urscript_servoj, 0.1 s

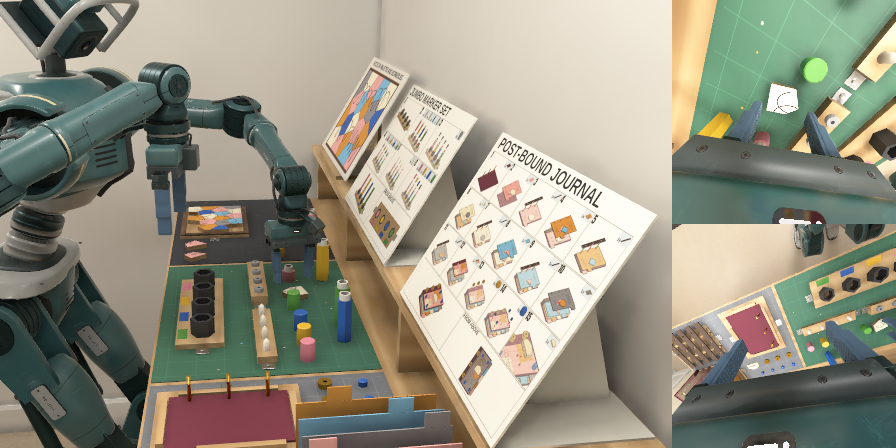R joints 110 81 -83 127 -71 109 -131, 311 -332 290, 1 0 -100, 0 100 0, 110. L joints 86 11 -105 77 -91 74 2, 488 13 49, 0 1 -100, -91 -42 0, 60. Torso joints 392. Base. Camera 550 -1457 652, 2 95 -31, 100 -1 2
servoj([1.9241, 1.4186, -1.4502, 2.2216, -1.2416, 1.9010, -2.2808]) # right
rq_move(0) # right
servoj([1.5003, 0.1911, -1.8316, 1.3500, -1.5802, 1.2939, 0.0277]) # left
rq_move(116) # left
set_torso([0.392])
set_base([0.000, 0.000, 0.0000])

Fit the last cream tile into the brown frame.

servoj([1.4792, 0.1861, -1.8414, 1.3318, -1.5931, 1.2765, 0.0199]) # left
